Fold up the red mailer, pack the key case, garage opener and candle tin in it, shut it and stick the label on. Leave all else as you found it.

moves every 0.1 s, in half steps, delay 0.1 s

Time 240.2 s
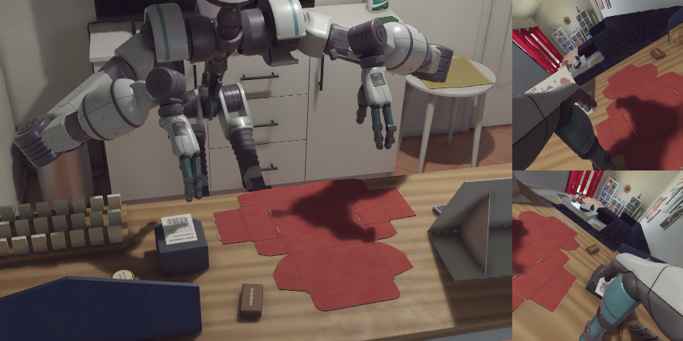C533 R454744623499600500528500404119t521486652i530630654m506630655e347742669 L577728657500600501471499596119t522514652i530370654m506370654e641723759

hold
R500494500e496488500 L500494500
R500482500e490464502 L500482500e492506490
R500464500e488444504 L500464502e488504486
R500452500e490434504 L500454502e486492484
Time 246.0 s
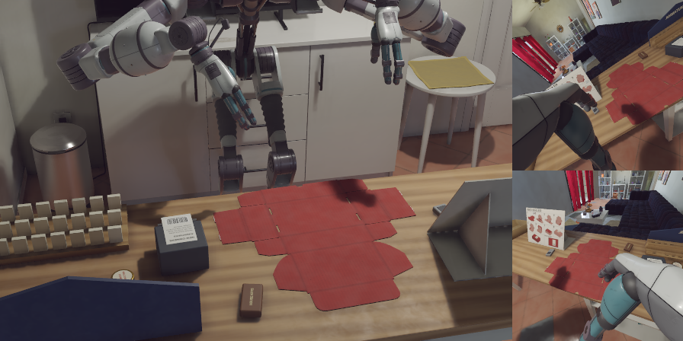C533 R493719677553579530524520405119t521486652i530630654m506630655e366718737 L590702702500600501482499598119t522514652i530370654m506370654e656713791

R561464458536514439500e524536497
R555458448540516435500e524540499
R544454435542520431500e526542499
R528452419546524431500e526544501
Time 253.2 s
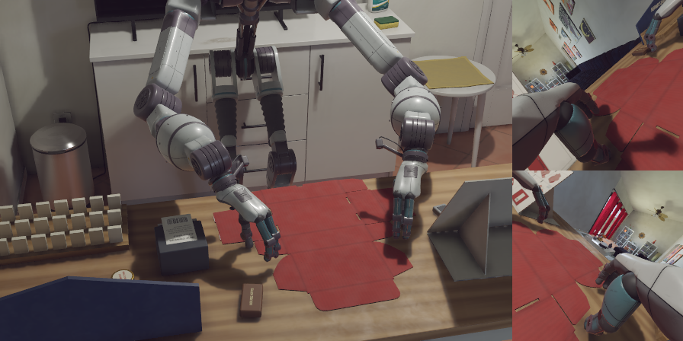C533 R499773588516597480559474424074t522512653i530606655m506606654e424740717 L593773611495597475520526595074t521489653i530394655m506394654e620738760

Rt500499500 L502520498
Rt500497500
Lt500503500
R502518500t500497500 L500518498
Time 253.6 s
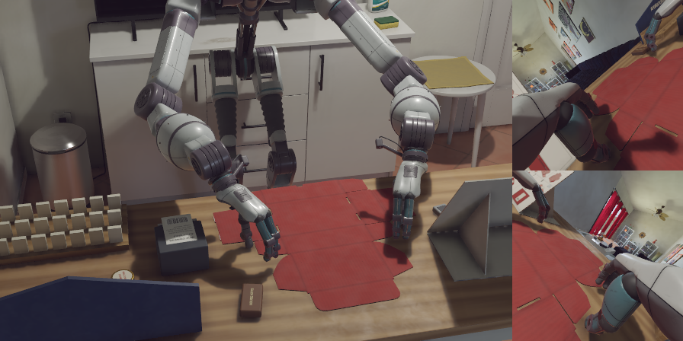C533 R499773588515597480560475424073t521512653i530606655m506606654e425740717 L593773611495597476520525595073t521488653i530394655m506394654e620738759

R504514510t500496500 L494514504t500504500
R507508520 L488510514
R501506536e465522523 L483506525t502505500
R493504548498502498500t503494500 L479504535498502500500t504506500
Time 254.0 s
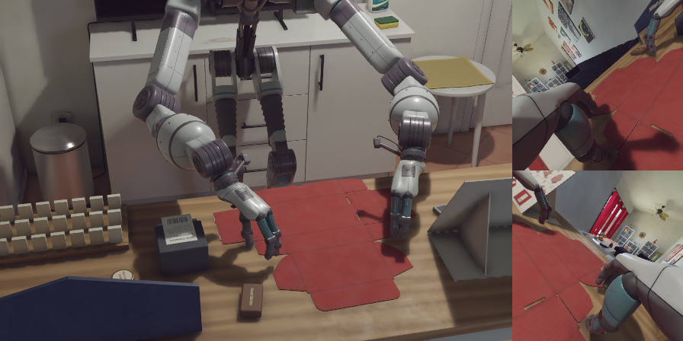C533 R500773590515597480560475424072t519513653i530606655m506606654e423741718 L592773613495597476520525595071t519486653i530394655m506394654e621739760

R486504554t503494500 L477504545t504507500
R482504557500502498500t503494500 L479504549498502500500e527514541
R478504557500504498500 L479504551498502502500
R478506559 L479506551500504502500t502504500
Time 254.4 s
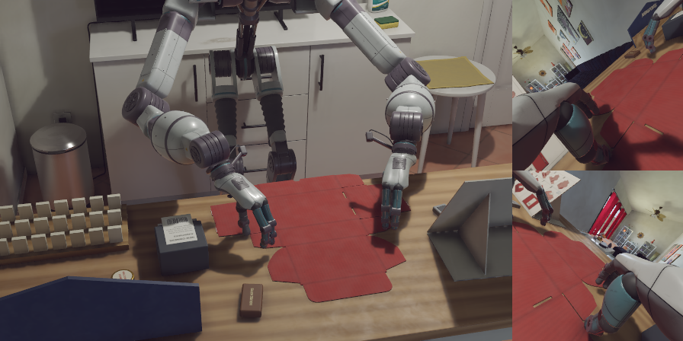C533 R497773602515597479558474423076t522510653i530606655m506606654e413747725 L587773622495597475521526594075t521490653i530394655m506394654e625742767

R478506559500502500500 L480506553
R478506557500502500500 L480506553500502500500
R478506555 L479506551500502500500
R481506551502502500500 L481506545
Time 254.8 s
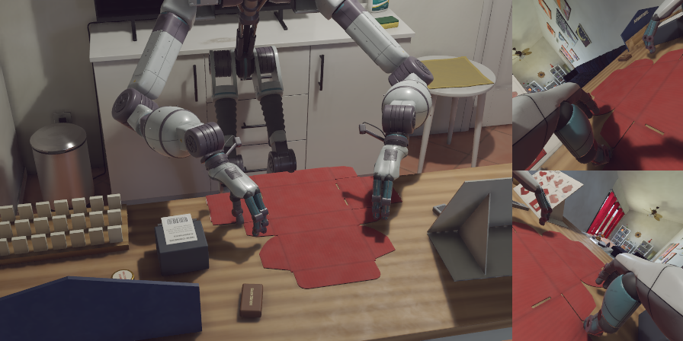C533 R492773614515596478557473422076t522510653i530606655m506606654e404752733 L583773632494597475523526594075t522490653i530394655m506394654e629744776

R489506532t500497500 L489506526500502502500
R496506512 L496506510
hold
Rt500497500 L500506500t501502500
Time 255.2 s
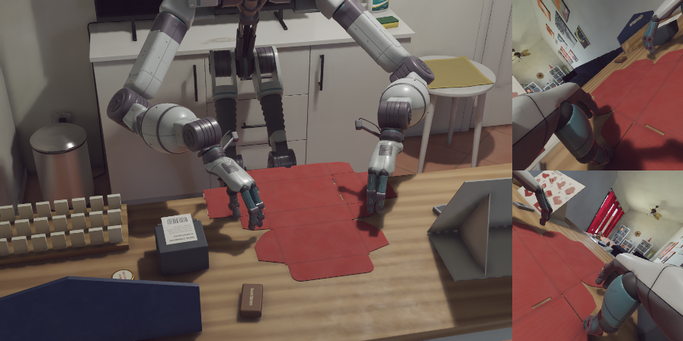C533 R490773619515597479556474421076t522510653i530606655m506606654e399753737 L581773637494597475524526594076t522491653i530394655m506394654e632746780

R498504498t499500500m500498500 L500504500t500499500m500502500
R494496494t499505500i500496500m500495500 L506496496t499495500i500504500m500505500
R490486490t499509500i500492500m500492500 L512484494500500500500t499491500i500508500m500508500
R490466492t500511500i500490500m500490500 L512466496t499488500i500510500m500510500
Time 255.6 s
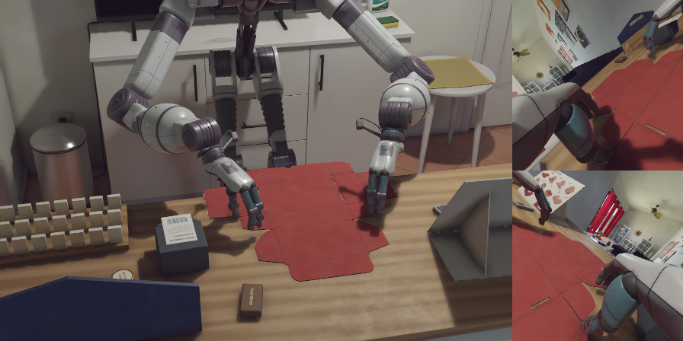C533 R490772619515597479556474421070t522512653i530603655m506602655e399753737 L582773637493597475524526594070t522488653i530397655m506398655e632746780

R492454500t500511500i500490500m500489500 L506454502t500489500i500510500m500511500
R499454518496502498500t500510500i500490500m500489500 L492456508502506500500t500491500i500505500m500505500
R505468536494504496500t500509500i500489500m500489500 L474470513506512498500t500498500i500506500m500505500
R512484564488508492500t500509500m500495500 L444488516510524496500t500498500
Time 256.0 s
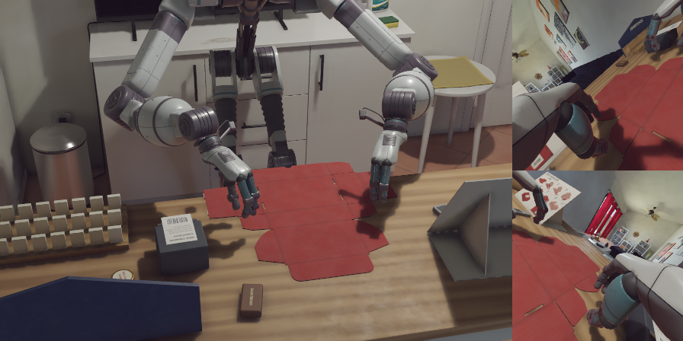C533 R489763620516596477555472421043t522525653i530590655m506588655e397751736 L582764638493597476527525593047t521475653i530407655m506408655e633742778

R517494588482512489500t500509500i500494500m500495500 L417500520514534496500m500501500
R521500611478514487500t500503500i500495500m500496500 L395508527518542495500t501489498i500507498m500504499e477482453
R526500623476516485500i500498500m500499500 L385506529520548495500t500499500i500501500m500501500
R528500629476518485500t500505499i500494499m500498499 L383508529520548495500t500501500
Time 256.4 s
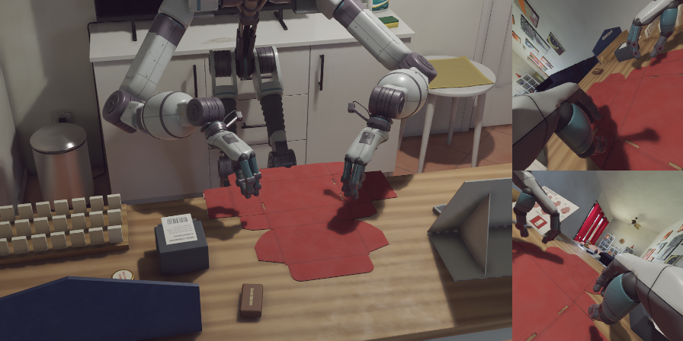C533 R494761643522589460544455422028t522533653i530581655m506582655e391766756 L560765644492599491555512583035t522469652i530414654m506413654e629738768

R530500629474518485500t500501500i500499500m500499500e526588635 L389510527520546495500
R530500627474518485500t500502500i500498500m500499500 L411518523516536498500m500499500
R530500627474518485500i500502500 L440524516510524498500
R530502625474516485500 L468536511506512500500
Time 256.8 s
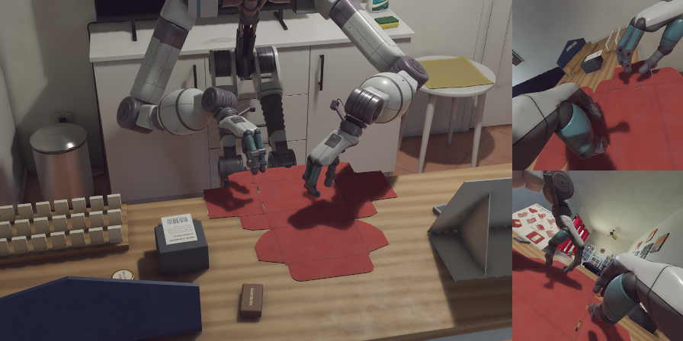C533 R499761665525579444530438427024t522535653i530579655m506581654e396780778 L543768649494600502574503567040t521473653i530412655m506412654e621737760

R532508621476516487500 L486538504
R537526607478512491500e587544682 L496538502
R541546589480508493500e587524674 L498532500
R540560569482504495500e576510650 L500528498
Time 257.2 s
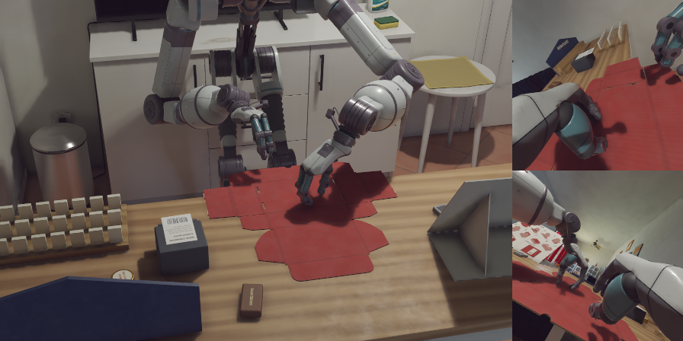C533 R506763689526565429517424437025t522536653i530581655m506581654e413793816 L540775650494600504576502565040t521473653i530412655m506411654e618740759

R538564551486502496500t500499500e553498610 L500526498
R531568523490500498500e524496557 L500528500
R522564495e504498514 Lt499500501
R515546472498498500500e489504470
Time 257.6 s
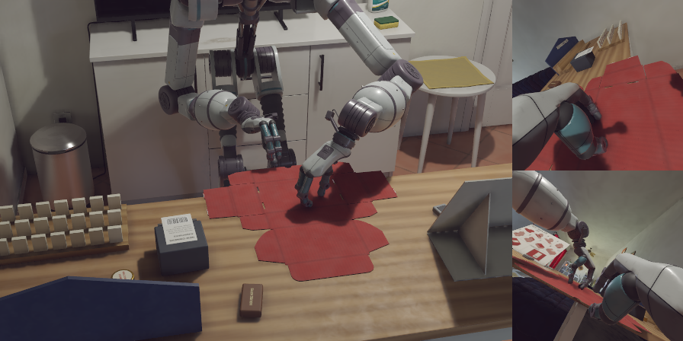C533 R513777698527557423514418444026t522535653i530581655m506581654e424794840 L540776650494600504576501565041t522473653i530412655m506411654e617740759

R513522456e478506439 L500528500
R511508450e484508430 Lt499499501m499500501
R511500450e494506440
R507500466e499504462
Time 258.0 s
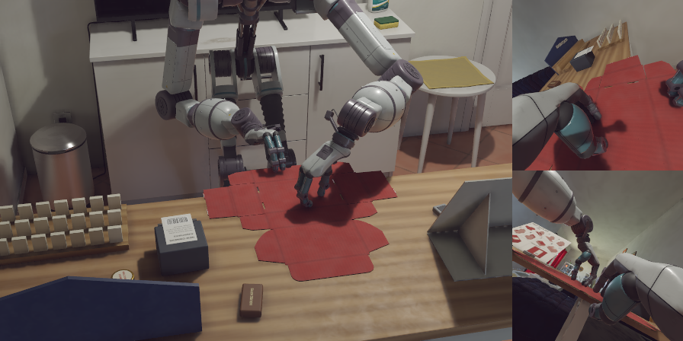C533 R516780688527557422515418445026t522535653i530581655m506581654e422795828 L539775650495600505576501565041t521473653i530412655m506412654e617740758

Re500500486 L502530500
Lm500499501
hold
R500504496
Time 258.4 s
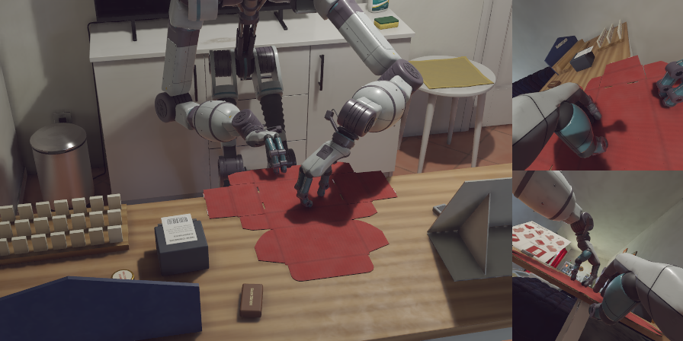C533 R516779687527557422515418445026t522535653i530581655m506581654e422795826 L539775650495600505576501565040t522473654i530412655m506412655e617740758

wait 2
R502506494
R502506492 Lm500498500
Lt499499500
hold
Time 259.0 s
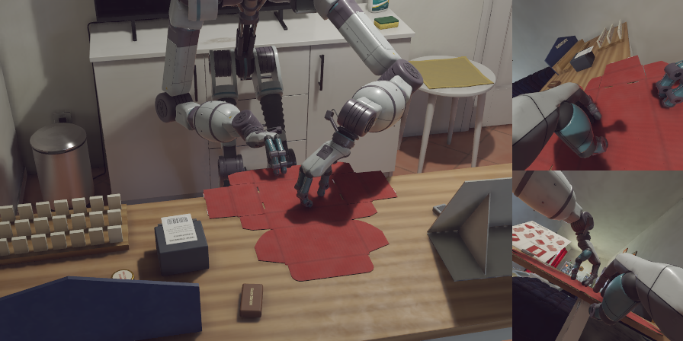C533 R516780686527557422515418445026t522535653i530581655m506581654e422795826 L539775650495600505576501565040t522473653i530412655m506411654e617740758

Lm500499501
R500500498 L500530500498500502500
R500484498502500500500e485500482
R500464498504500500500e473498461
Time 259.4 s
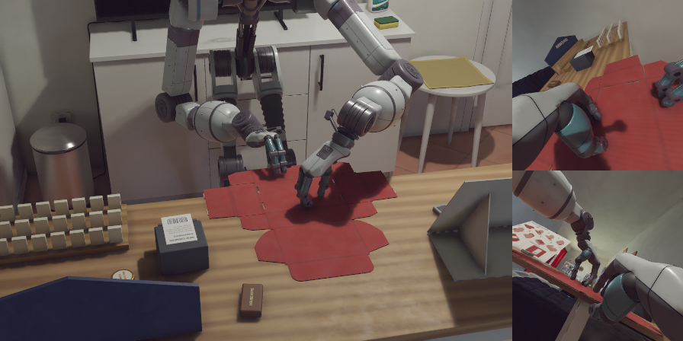C533 R516779686527557422515418445026t522535653i530581655m506581654e422795826 L539776650495600505576500565040t522473653i530412655m506411654e617740758

R502446488512500502500t500501500e460492421
R505440476524500505500
R509440462534500509500t500505499
R513448450542498511500t500508499 L502530500t498500500
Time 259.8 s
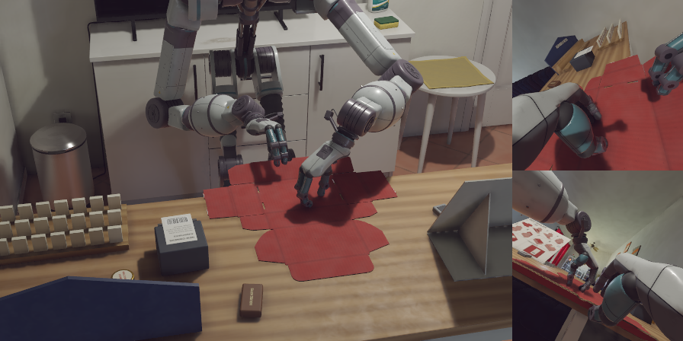C533 R516769684525566429516425435032t521528654i530581655m506581654e416794811 L539775650495600505576501565040t522473653i530412655m506411654e617740758

R514458440544498511500t500511498
R516468434542498511500t501513498
R516480432534498509500t502515497e540468377
R516494430526500507500t502515497e537468401 Lm501499501
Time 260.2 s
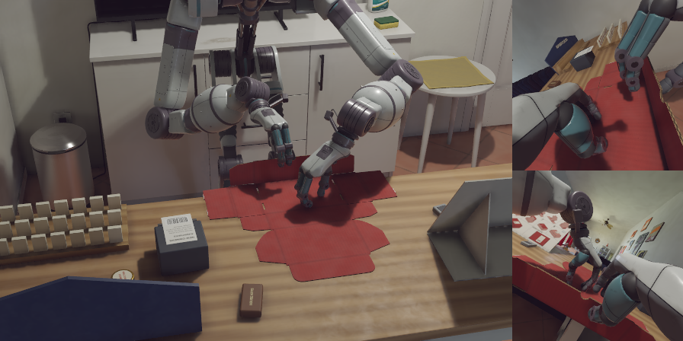C533 R519762673519586452522449417031t520530654i530581655m506581654e420789780 L539776650495600504576501565040t522472653i530412655m506411654e617740758

R512510432520500505500t502513497
R510516440512500502500
R505516462506500500500
hold
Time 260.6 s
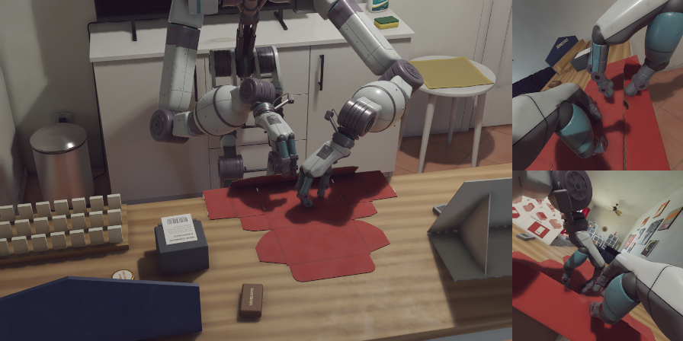C533 R521763662517592463523460411021t522540652i530581655m506581654e426783764 L540776650495600504576501565040t522472653i530412655m506411654e617740759

R502506492t500503500 Lt497501501
Rt500502500
R500506496500502500500t500501500
R498504510498506504500t499500500 Lm500499501
R497502524496510506500t499499500 Lt497502500
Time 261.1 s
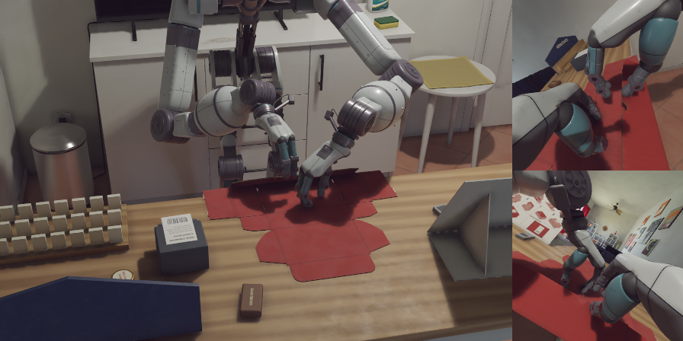C533 R521763661517592464523461411020t522540652i530581655m506581654e427783763 L540775650495600504576501565040t522472653i530412655m506411655e617740759

R495504534498512508500t499497501
R495506536498512508500t500496501 Lt497502500
R495514536502508506500t500496501 Lt497502500m500499501
R495522536504504504500
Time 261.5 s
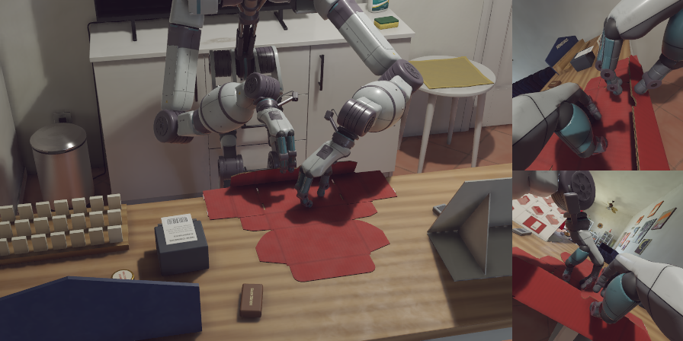C533 R519762668509592461518460410022t521538653i530581655m506581654e430786767 L539775650495600504576501565040t522472653i530412655m506411655e617740759

R493524532506502502500t500498500e491508520
R495522526506502502500t500498500
R496514514
Rt501500500 Lt497502501
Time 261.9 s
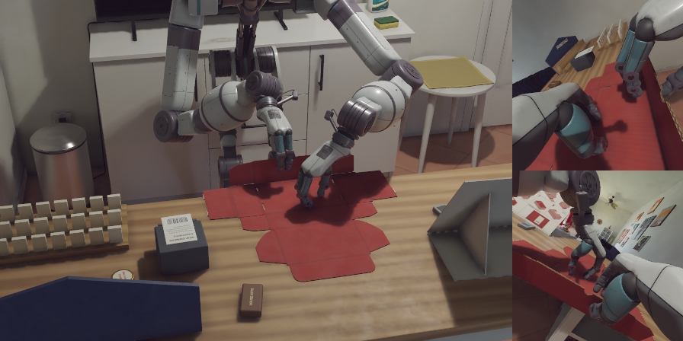C533 R518766676507593464517463409026t521535653i530581655m506581654e428788772 L539776650495600504576501565040t521473653i530412655m506412654e617740759

Rt500501500
Lm499498501
Rt500502500i500498500m500498500 L502528500t498500500i500503499m500501500
Rt500505500i500495500m500495500 L502514500t500496500i500506500m500505500
R500506498t500501500 L504496500t500495500
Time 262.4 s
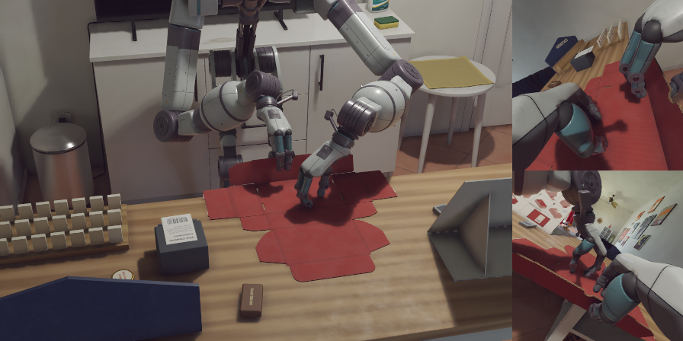C533 R518767677507593464517463408025t521535653i530580655m506580654e428788773 L539775650495600504576501565039t521472653i530413655m506412655e617740759

R500506500500498500500t500499500i500495500m500495500 L508478500t500495500m500505500
Ri500495500m500495500 L516456500t500493499i500505499m500502499
R498500504t500499500i500495500m500495500 L534436501502498502500t502482495i500512496m500506498
R496502504i500495500m500495500 L556426500506492504500t499500500i500499500m500501500e532460501
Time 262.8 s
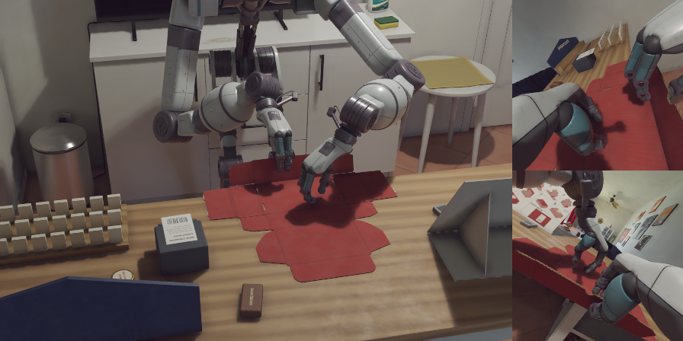C533 R518768677507593464518464409018t521536653i530574655m506574655e428788773 L541771649494600504576502565028t521466653i530419655m506417654e619739759

R498504502i500494500m500495500 L582426498518480511500t499505501e538458505
R500504502498498500500i500494500m500495500 L598436499533466519500e534464507
R500506502t500502500i500498500m500499500 L606446499541458525500t500503501e530470509
R498504502t501512497i500494497m500497498 L602448499541458525500e528470509
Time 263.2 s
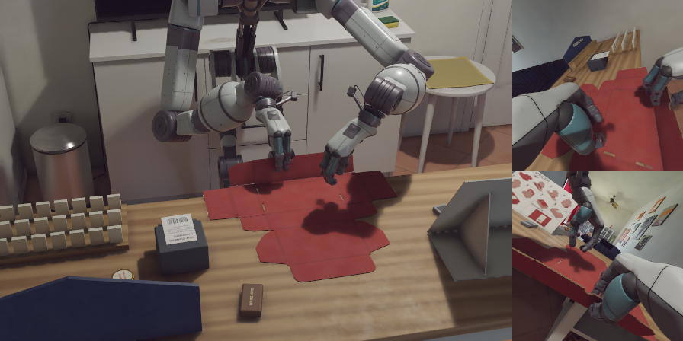C533 R517768677507593463518463409011t521536653i530566655m506567655e426788774 L559754650482597519563497578026t521465653i530418655m506418654e627729760

Rt500503500i500498500m500498500 L586458499535464519500e524474507
Rt500503500 L566468500526472515500
Rt501509498i500495498m500498499 L538482501514484508500
Rt503526491i499483492m500492496 L512494500506494502500
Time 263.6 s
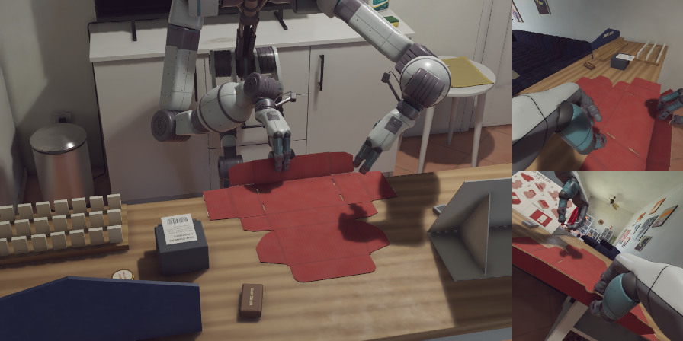C533 R517768678507593463518463409004t521541653i530564655m506565654e426788774 L574746651464588532545486588027t521466653i530418655m506418654e631725761

Rt504535485i499477488m501488494
L498502500
hold
hold
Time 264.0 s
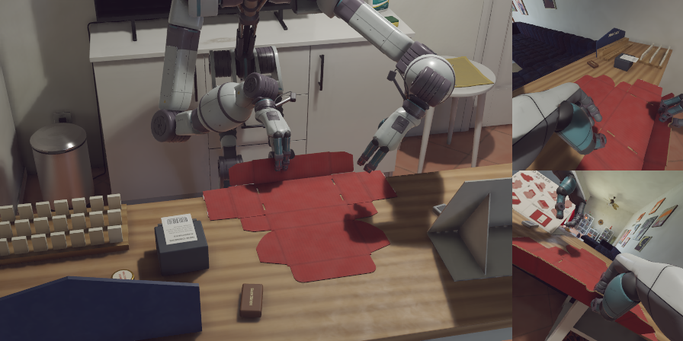C533 R517768678507593463518463409000t522545652i529562654m507563653e426788774 L575745651462586534543484589027t521466653i530418655m506418654e631725761

R500498502
R500496504 L500502500
R500498504
hold
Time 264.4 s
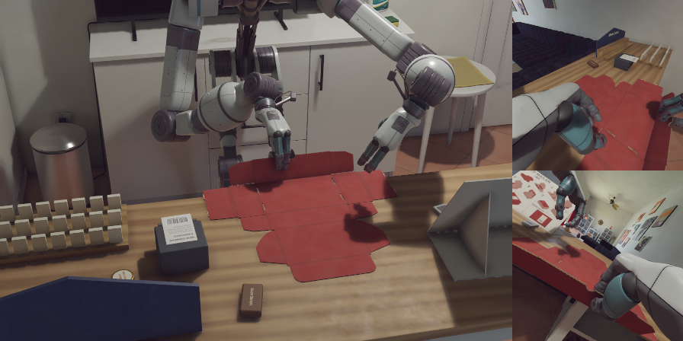C533 R517768678507593463518463409000t522546652i529562654m507563654e426788774 L576745651462586534543484589027t521466653i530418655m506418654e631725761

hold
hold
R498508510488502498500 L524500501510488508500
R499516518474502495500 L550498503522474513500
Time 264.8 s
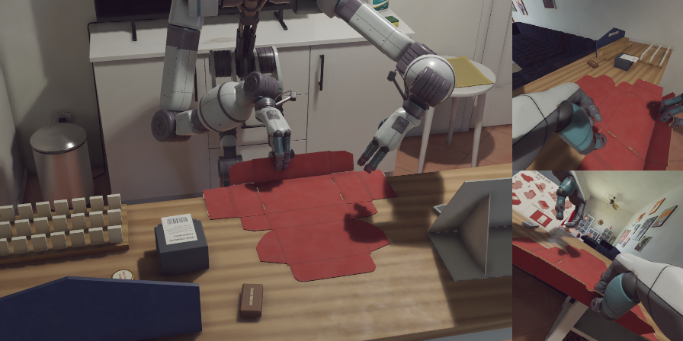C533 R517768678507592462518462409000t522546652i529562654m507563654e426788774 L576745651462586534542484589027t521466653i530418655m506418654e631725761

R499522524468502493500 L570498504533466519500
R497524522466502493500e460512581 L578496504539460523500
R497532518462502493500e462510583 L582498504541458523500
R496536516460502493500e469510587 L580500504541458523500
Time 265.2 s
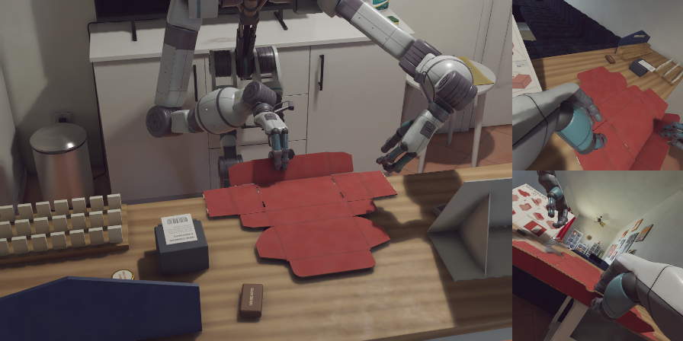C533 R517772682511578439514438423000t522546652i529562654m507563654e417792792 L592743652437567540519463591027t521466653i530418655m506418654e635723765

R496538514462500493500 L572504504541458523500
R498534510464500493500 L562510500539458523500
R498526506476500497500 L534528491539458521500
R500514502 L505544482539458521500
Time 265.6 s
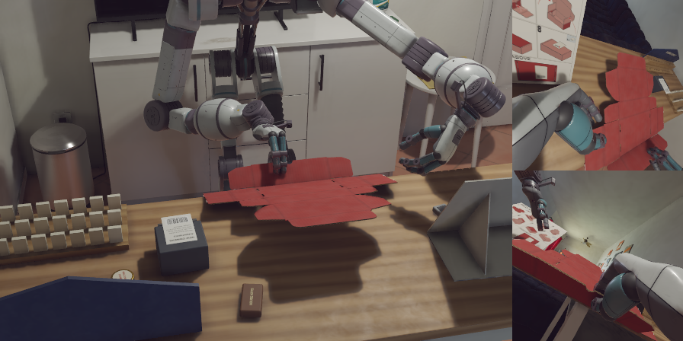C533 R516776684514562423511421439000t522546652i529562654m507563654e415793805 L603744652418546535502442581027t521466653i530418655m506418654e637723767

L479558473539460523500e484526498
L465568467539460523500e478530497
L461564469537462519500
L465554475530468515500
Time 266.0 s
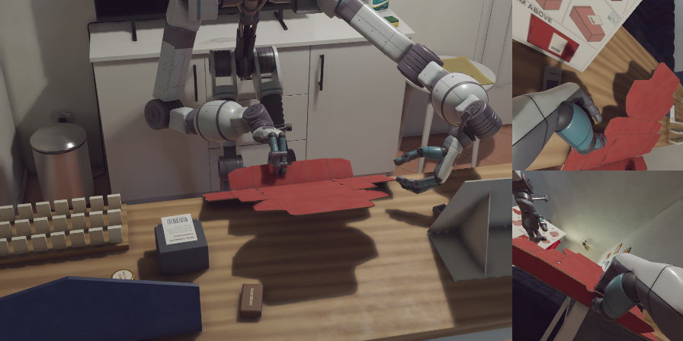C533 R517777684514560421511420441000t522546652i529562654m507563654e415793808 L597757645403521515492419557027t521466653i530418655m506418654e632730766

L480532487516482510500
hold
L500500500500498500500
Ri499478489m500488493
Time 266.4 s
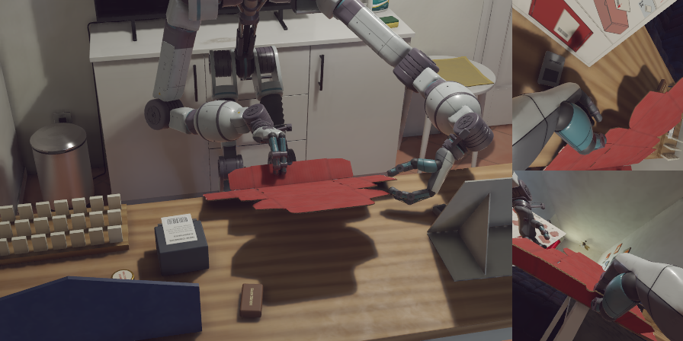C533 R517777684514560421511420441000t522546652i529562654m507563654e415793808 L595760643402516509491414551027t521466653i530418655m506418654e631733766

hold
hold
hold
L500500498
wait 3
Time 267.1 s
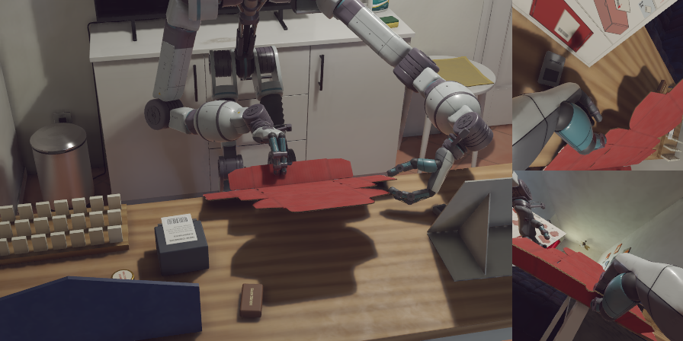C533 R516777684514560421511420441000t522545652i530562654m509563653e415793808 L595760643402516508491414550027t521466653i530418655m506418654e631733766

L484504496508500502500
L466506493516500504500
L450506489514500502500
L444504488508500500500
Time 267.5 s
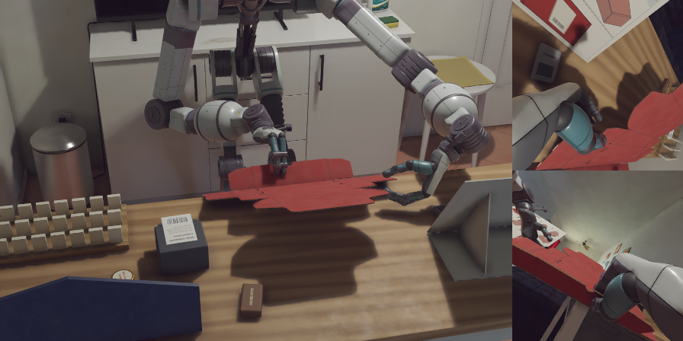C533 R516777684514560421511420441000t522545652i530562654m509563653e415793808 L590761642401513509492411544027t521466653i530418655m506418654e629733764

L438500488
L438500488
L446500490
L454500491e492504494
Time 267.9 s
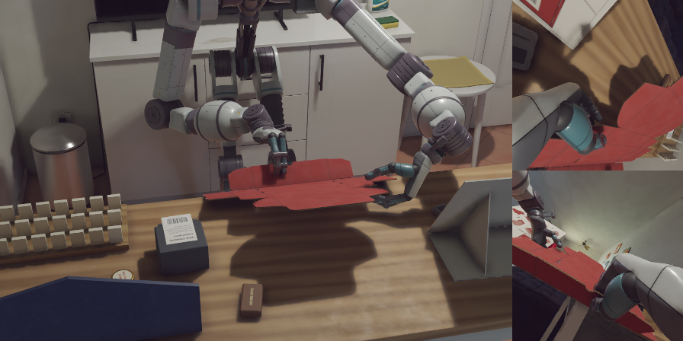C533 R516777684514560421511420441000t522545652i530562654m509563653e415793808 L577761639401514510492410542027t521466653i530418655m506418654e625735762

L472500495
hold
hold
hold
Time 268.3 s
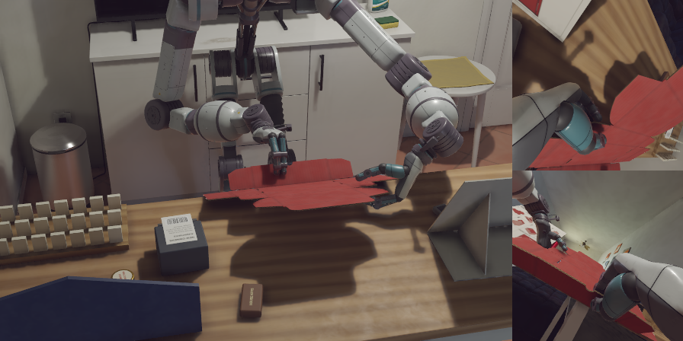C533 R516777684514560421511420441000t522545652i530562654m509563653e415794808 L572761638401514510492410542027t521466653i530418655m506418654e623735761

Rt505532486i498479490 L488502496t500497500i500502500m500501500
L476502495t500494500i500505500m500505500
L466502493t500494500i500505500
L466500493t500495500i500505500m500505500
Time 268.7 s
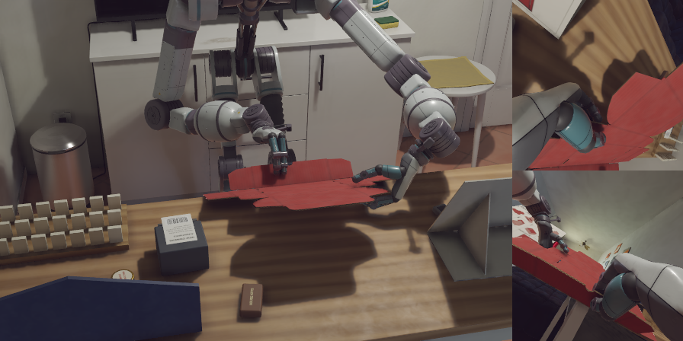C533 R516777684514560421511420441000t523545652i531562654m509563653e415794808 L568761638401514510492410542018t521461653i530422655m506422654e622736760

L464500493t500495500i500505500m500505500
L468500495t500495500i500505500m500505500
L480502497t500495500i500506500m500505500
Lt500495500i500506500m500505500
